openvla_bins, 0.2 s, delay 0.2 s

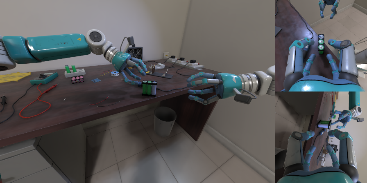R 199 -11 351, -87 8 48, 8 -94 32, 51, tips 0 -32 123, 33 0 123, 0 32 124, -32 0 123. L 12 -66 399, 80 58 14, 26 -12 -96, 52, tips 0 33 123, 32 0 123, 0 -32 123, -33 0 123. Camera 991, 0 -87 -49

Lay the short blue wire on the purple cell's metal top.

128 128 128 128 128 128 104 128 128 128 128 128 128 128 128 128 128 128 128 135 139 133 128 128 128 91 128 126 128 125 128 128 128 131 128 132 128 128
